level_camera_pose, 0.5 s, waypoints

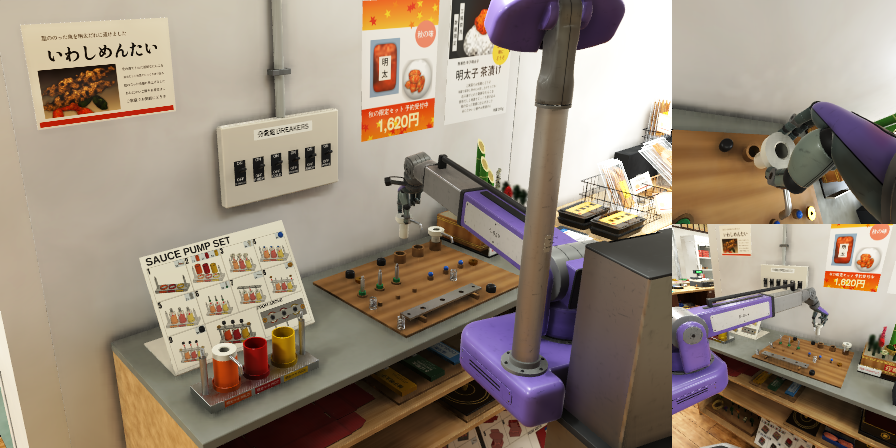R 214 739 1990, 0 100 1, -7 -1 100, 47, tips 15 15 122, 24 77 123, 6 77 123, -8 28 64, -17 31 57. Base. Camera 925, 0 36 93, 100 0 0
R554685747500600501493499600047t500500500i500500500m500500500r500500500l500500500 B500500500

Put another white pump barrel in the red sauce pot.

R529675710500600500493500600033t502530492i498483498m500483495r500500498l501500501
